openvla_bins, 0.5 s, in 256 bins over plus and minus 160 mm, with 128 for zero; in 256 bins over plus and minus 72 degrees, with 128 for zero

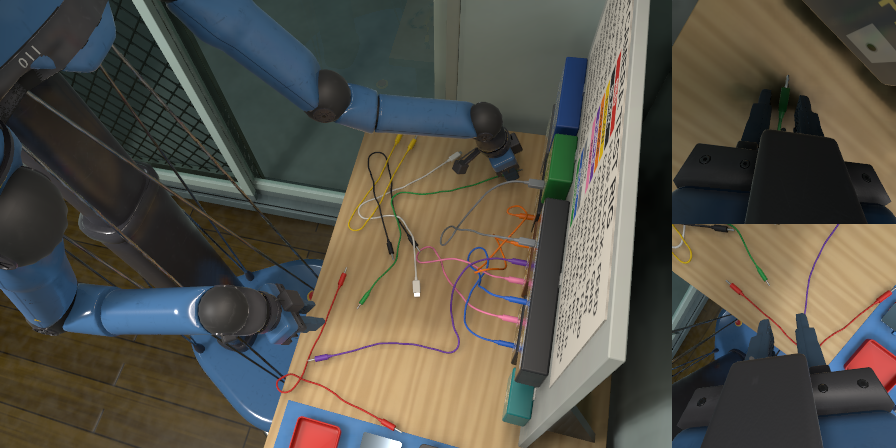R -46 168 1034, 56 17 81, 48 73 -48, 28. L 399 -125 1298, 48 35 81, 22 84 -49, 29. Base. Camera 1156, -16 -47 -87

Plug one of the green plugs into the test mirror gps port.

128 128 128 128 128 128 75 128 129 131 128 128 128 0 128 128 128
